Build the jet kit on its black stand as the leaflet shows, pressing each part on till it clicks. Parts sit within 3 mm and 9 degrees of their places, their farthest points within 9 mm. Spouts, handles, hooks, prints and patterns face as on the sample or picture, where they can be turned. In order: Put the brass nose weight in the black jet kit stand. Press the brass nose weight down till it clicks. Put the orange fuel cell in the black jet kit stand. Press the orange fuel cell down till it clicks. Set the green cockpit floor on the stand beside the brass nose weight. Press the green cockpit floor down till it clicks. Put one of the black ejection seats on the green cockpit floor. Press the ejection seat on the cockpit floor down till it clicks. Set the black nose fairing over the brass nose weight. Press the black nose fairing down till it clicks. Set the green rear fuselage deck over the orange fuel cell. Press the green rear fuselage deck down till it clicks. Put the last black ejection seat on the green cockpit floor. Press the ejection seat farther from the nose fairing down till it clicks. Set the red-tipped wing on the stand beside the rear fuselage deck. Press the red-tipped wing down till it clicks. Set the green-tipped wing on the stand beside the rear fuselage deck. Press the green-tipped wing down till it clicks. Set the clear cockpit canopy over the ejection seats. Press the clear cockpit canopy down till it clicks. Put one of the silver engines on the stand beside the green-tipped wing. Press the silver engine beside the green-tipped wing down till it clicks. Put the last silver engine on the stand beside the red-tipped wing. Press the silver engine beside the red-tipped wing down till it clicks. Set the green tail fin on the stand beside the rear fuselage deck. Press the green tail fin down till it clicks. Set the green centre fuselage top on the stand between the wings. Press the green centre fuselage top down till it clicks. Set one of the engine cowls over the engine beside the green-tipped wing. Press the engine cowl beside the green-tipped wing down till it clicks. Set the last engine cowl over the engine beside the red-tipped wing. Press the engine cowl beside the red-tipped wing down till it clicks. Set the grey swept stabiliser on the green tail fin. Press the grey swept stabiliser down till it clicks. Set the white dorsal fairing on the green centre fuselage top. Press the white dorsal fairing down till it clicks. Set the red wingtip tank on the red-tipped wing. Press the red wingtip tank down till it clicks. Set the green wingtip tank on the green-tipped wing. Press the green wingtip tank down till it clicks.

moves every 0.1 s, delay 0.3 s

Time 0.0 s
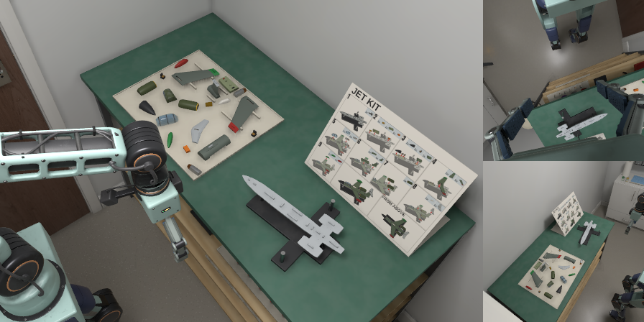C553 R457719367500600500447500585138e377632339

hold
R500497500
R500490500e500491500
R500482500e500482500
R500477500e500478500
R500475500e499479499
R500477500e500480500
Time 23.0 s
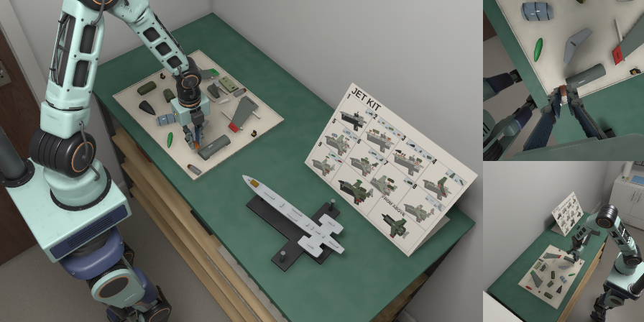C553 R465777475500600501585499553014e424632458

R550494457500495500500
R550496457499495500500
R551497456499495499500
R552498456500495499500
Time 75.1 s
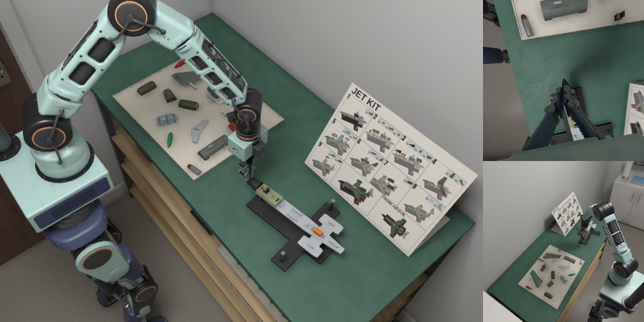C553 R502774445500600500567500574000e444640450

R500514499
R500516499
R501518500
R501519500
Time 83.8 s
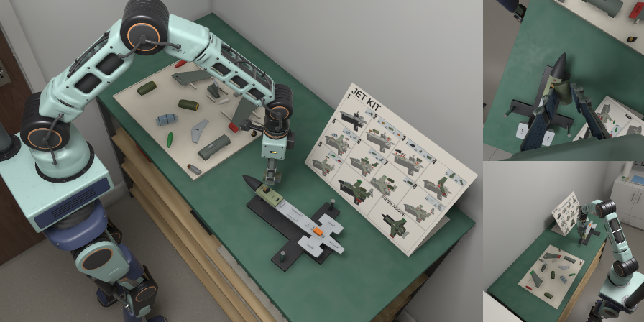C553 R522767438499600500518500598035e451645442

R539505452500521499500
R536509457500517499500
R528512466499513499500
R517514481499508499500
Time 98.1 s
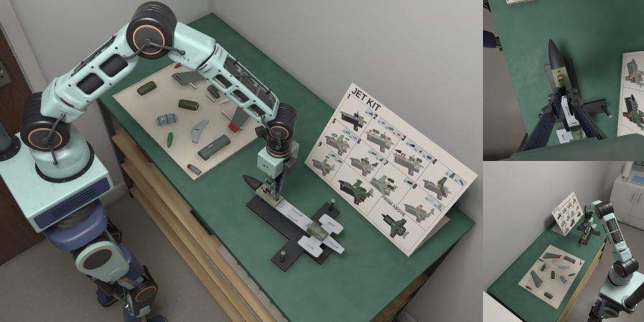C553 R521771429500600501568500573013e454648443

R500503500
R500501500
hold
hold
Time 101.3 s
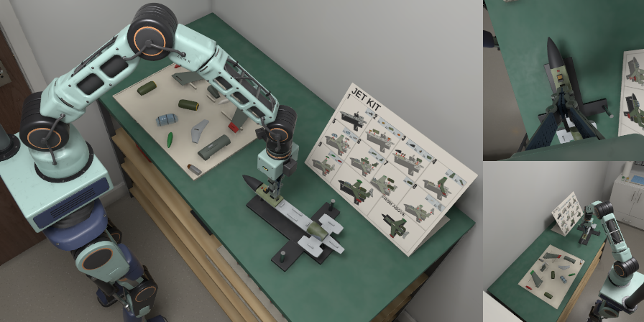C553 R522772429501600500569499573000e454649443

R496523505
R497517504
R498510502
R499506501
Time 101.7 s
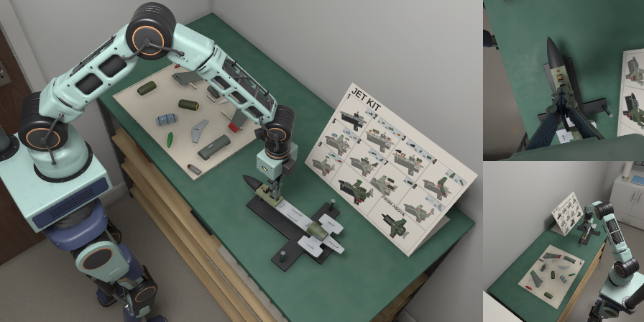C553 R522773429502600500569499573000e454649443

R500502501
R500501501
hold
hold
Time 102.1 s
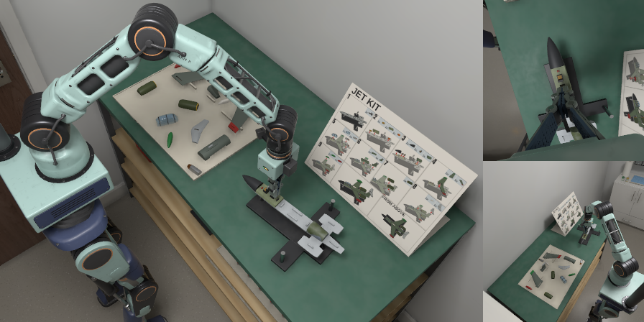C553 R522772429500600500569500573000e454649443

R500498500500500500519
R500494502
R498487508500504500500
R494483517501509501500
R486488535503518503500
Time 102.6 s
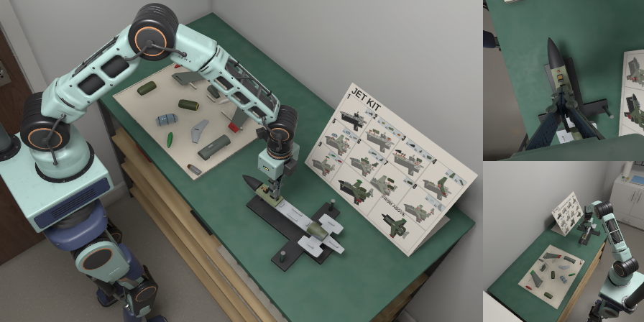C553 R522772429500600500569500573000e454649443

R480497551505527504500
R478504558506533504500
R478508557507537503500
R479511554508538502500
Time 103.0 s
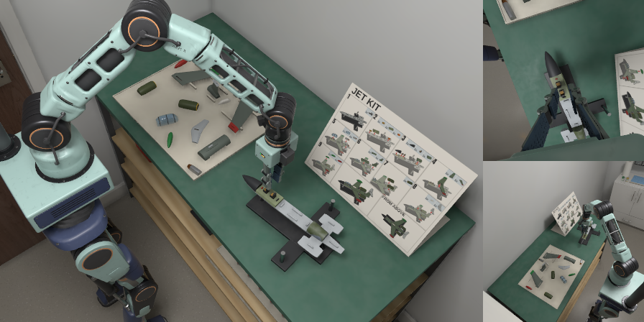C553 R519766437498600503579500562025e450646447

R480512551508538501500
R481513551508538500500
R481513552508537499500
R480514555508538497500
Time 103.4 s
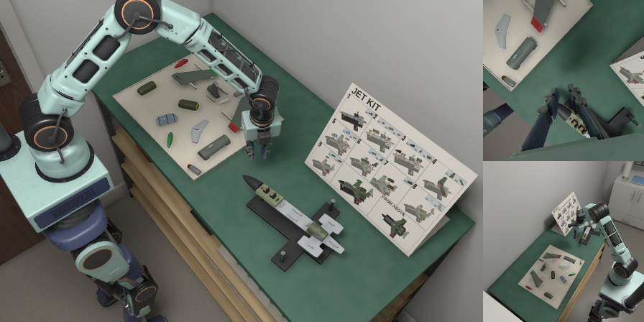C553 R509770462499599514599500513025e445643457

R479514556507537496500
R480513551505531497500
R482512546504524497500
R487510534503516498500
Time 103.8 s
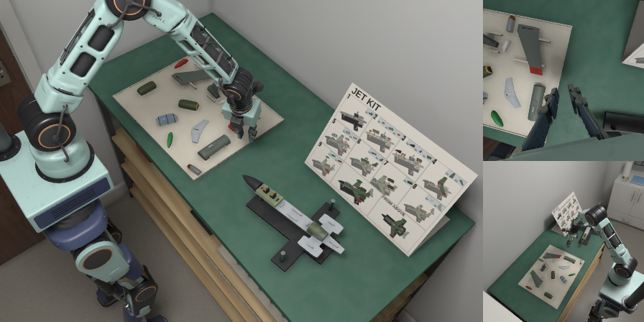C553 R501776485511597523590500457025e438641465

R492506522502509499500
R497502511
hold
R500500500
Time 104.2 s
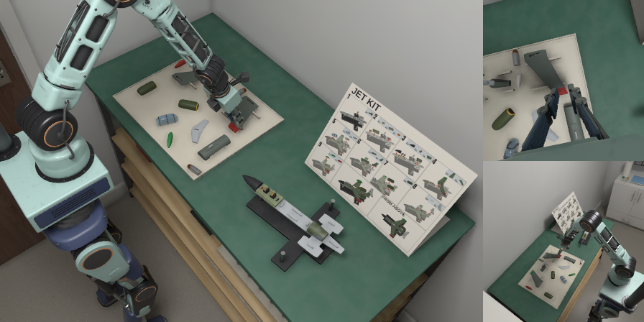C553 R493781505524594522568500426025e431641476

hold
hold
R500505500
R499511500
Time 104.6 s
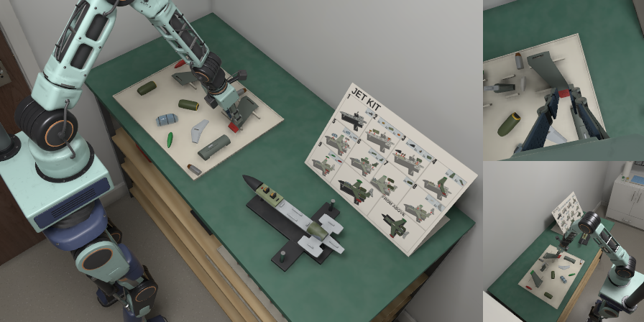C553 R492781507525594522565500424025e430642477

R500516500
R500516500500500499500
R500511500
R500506500
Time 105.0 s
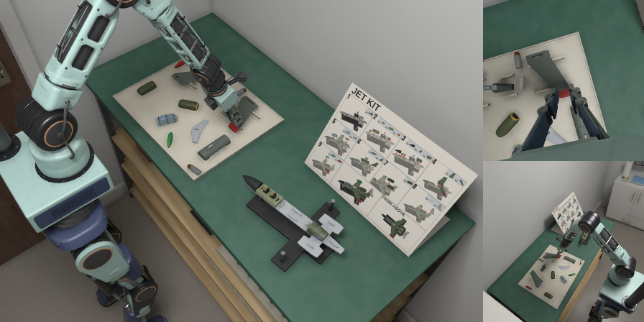C553 R492784507525594522566500424025e432643477

R500502501
hold
hold
R500500500500500500488
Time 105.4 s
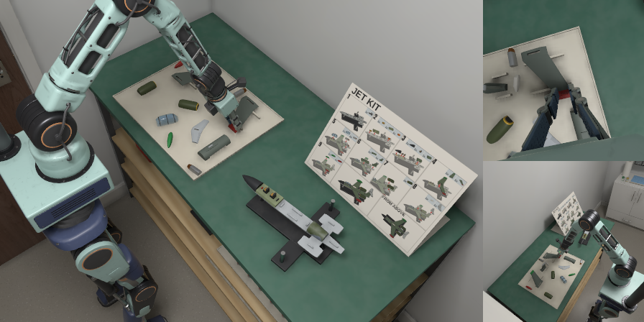C553 R492789507526594522566500425025e438646473

hold
hold
hold
hold
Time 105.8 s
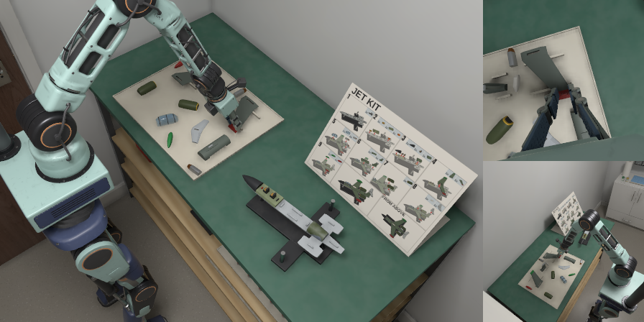C553 R492789507526594522566500424024e438646473

R500499500
R500497500
R500491500
R500485499
R502477491
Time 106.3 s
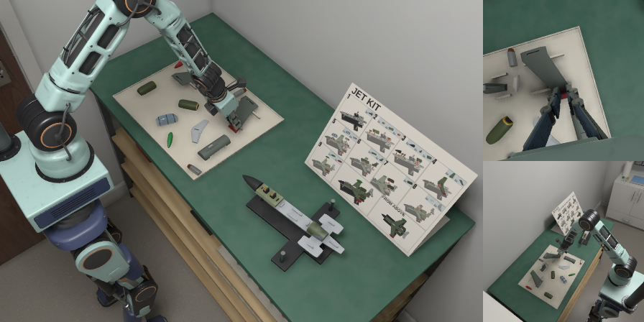C553 R492789507526594522566500424015e438646473

R505470478
R510469463500499500500
R513474450
R514481444500499501500
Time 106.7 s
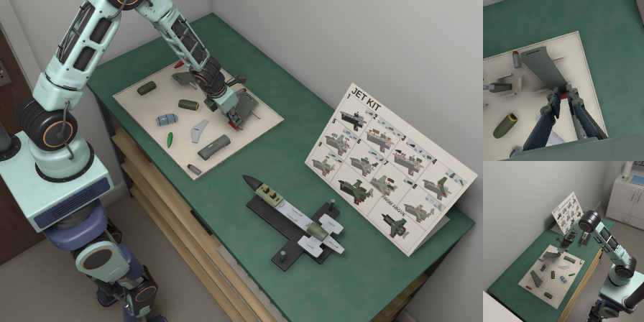C553 R492782506526594522566500424015e432642475

R514485441500498501500
R515489440500498500500
R515491440
R516493439500499500500
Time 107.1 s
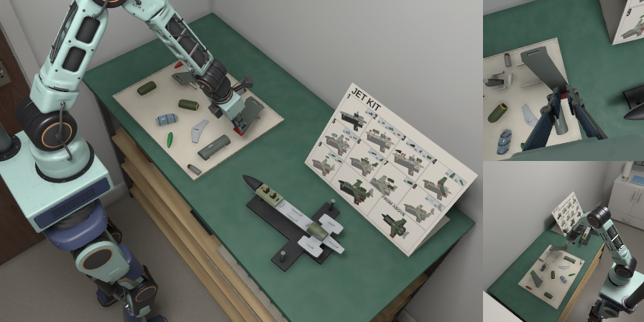C553 R497771486526594523566500425015e429634464

R516494440500498500500
R515496439499498500500
R515496439499498500500
R516497438
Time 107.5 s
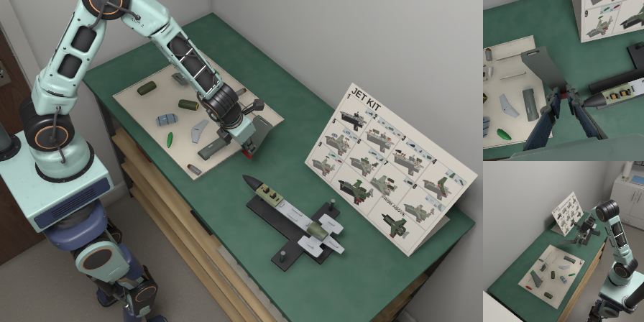C553 R504766460525594524568500427015e433632451

R516498438500499500500
R515499440500498500500
R516499439
R515502440499499499500
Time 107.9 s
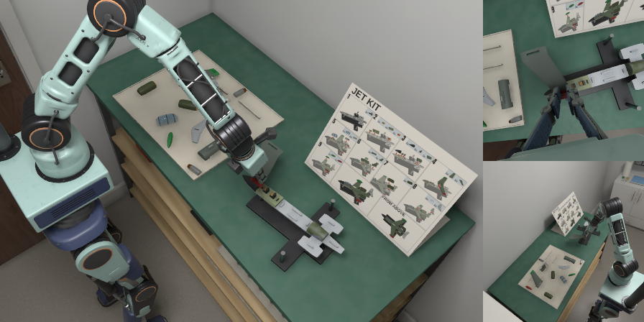C553 R511764433524594524570500429015e440635440

R515505440499499499500
R514508443500499500500
R513512450
R509515466
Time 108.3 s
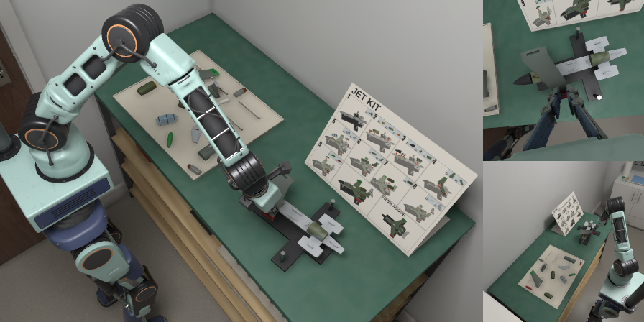C553 R517764407524594525572500431015e448641429

R505516481499500499500
R502511492
R501505498
hold
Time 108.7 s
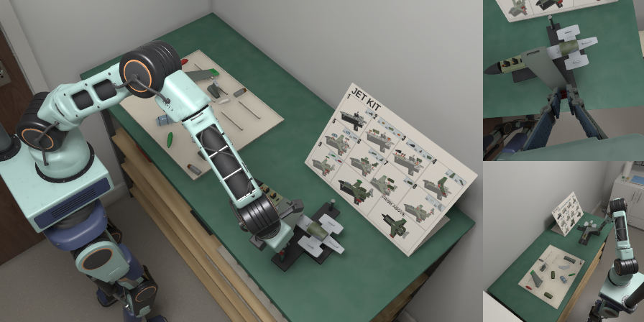C553 R522769386523594525573501431015e456652416

R500500501
hold
hold
R500503500
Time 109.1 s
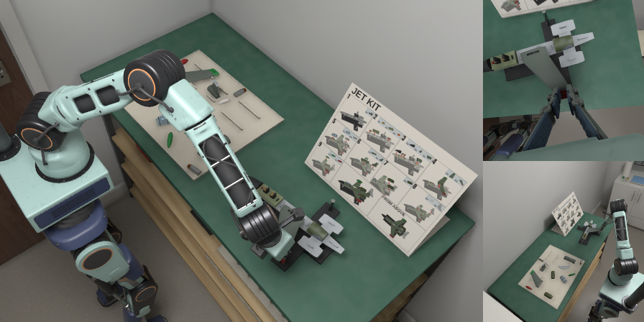C553 R523772383523594525573500432015e457654415

R500506500
R500508500501501500500
R500508500
R500507500
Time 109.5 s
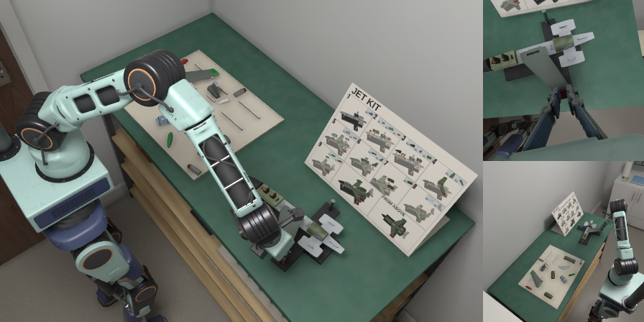C553 R523773383524594524573500432015e457655415

R500504500
hold
hold
hold
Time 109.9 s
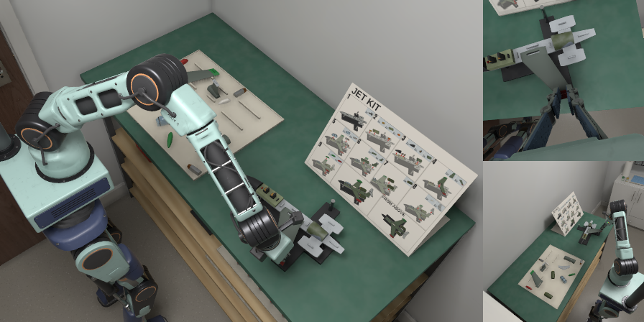C553 R523776384524594525572500431015e458656414

R500500500500500501507
hold
hold
hold
R500498500
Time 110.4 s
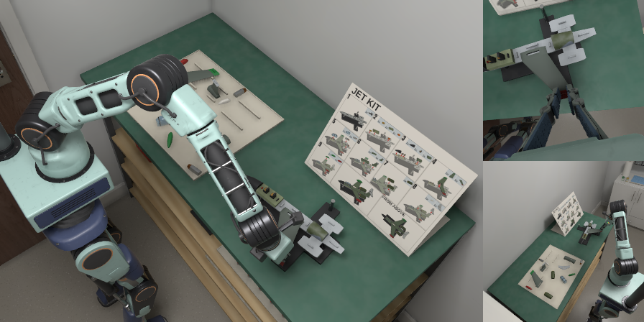C553 R523776384523594525572501431021e458657414

R500495500
R502490505
R506485514499500500500
R512485530497500502500
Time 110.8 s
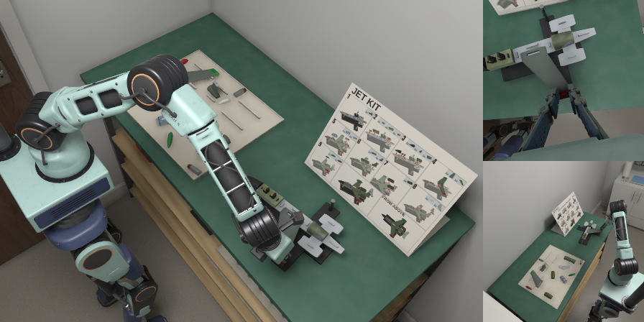C553 R523776383523594525572501431023e458657414

R518491548496500504500
R523498558495500505500
R523505556495500504500
R518510545496500503500
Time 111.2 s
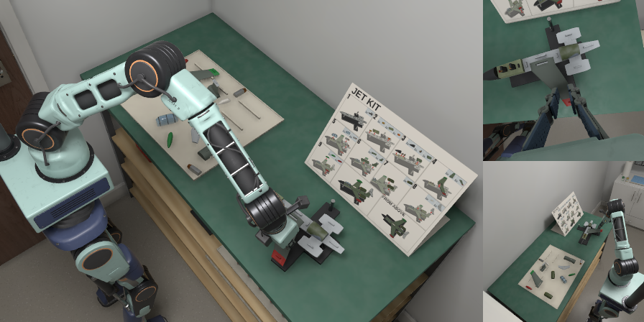C553 R527770393521595523572500431023e457653420

R510513527498500502500
R505511512
R502505504
hold
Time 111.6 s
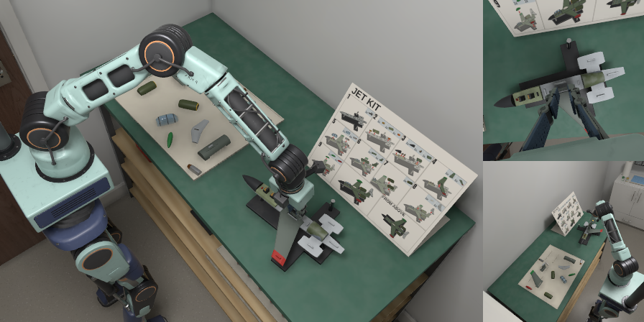C553 R535773414516597516572500431023e460656437

hold
hold
hold
R500501500500500500478
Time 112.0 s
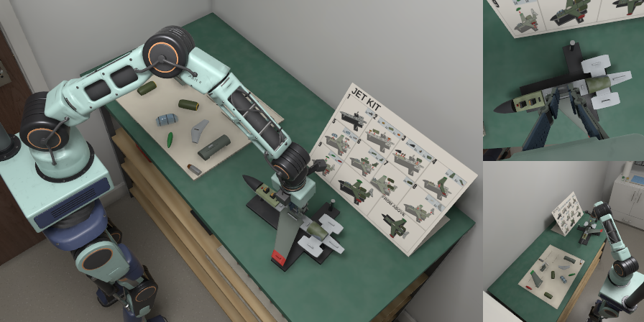C553 R536775416515597516572500431023e461659439

R500502499
R500503499
R500503499
R500502500
R500503500
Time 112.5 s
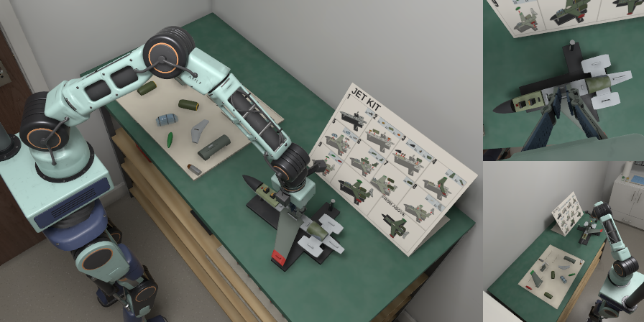C553 R536775416515597516572500431008e461659438

R499507500
R499511500
R500514500
R500520500
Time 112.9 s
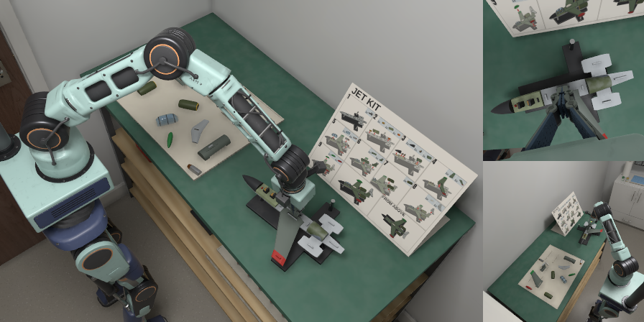C553 R536777416516597516572500431000e462659438

R500525500
R500528500
R500528500
R500527500
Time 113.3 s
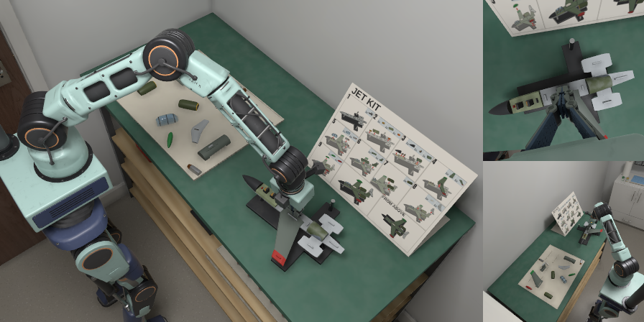C553 R536778416517597516572499431000e462660438

R500520500
R500512500
R500506500
R500502500
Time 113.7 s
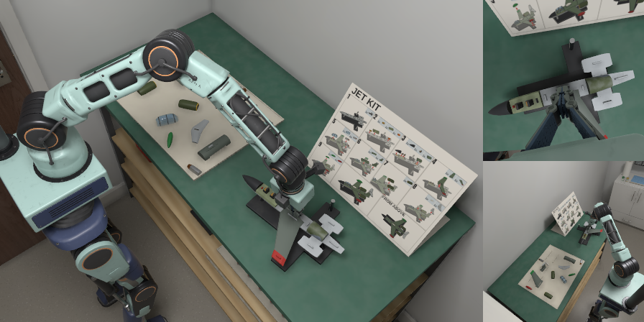C553 R536778416516597516572499431000e463661438

hold
R500501500
hold
hold
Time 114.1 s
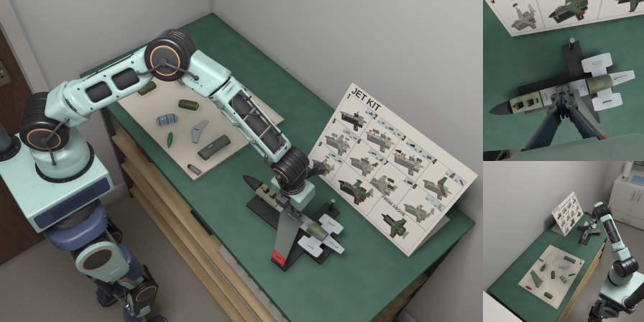C553 R536777416516597516572500431000e462660438

R500498500500501500519
R499494501500500500500
R498488506500497500500
R494484514500494500500
R488485532499488501500
R481489549499481501500
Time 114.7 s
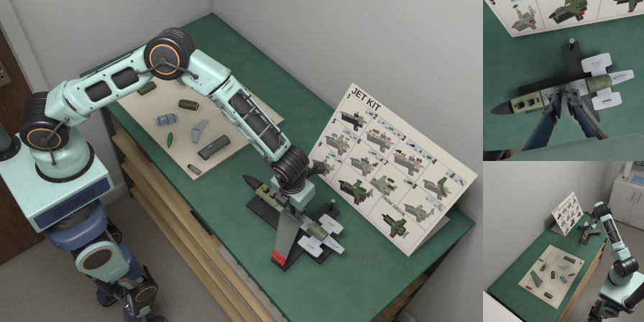C553 R536776416516597516572500431018e462659438

R477494559498476501500
R475498562498472501500
R476501561498469501500
R476503561498467502500
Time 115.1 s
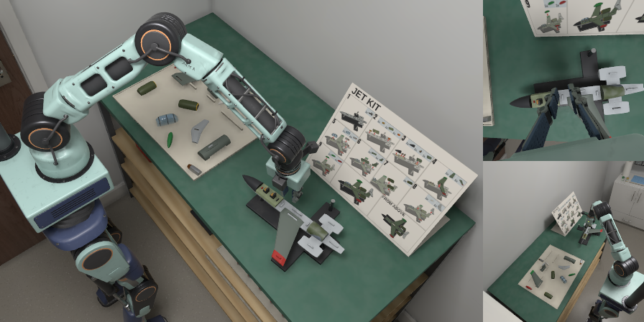C553 R531770429512598518583500444025e457652444

R476503560497465501500
R476504561497463500500
R476505560498462500500
R477505558498462500500
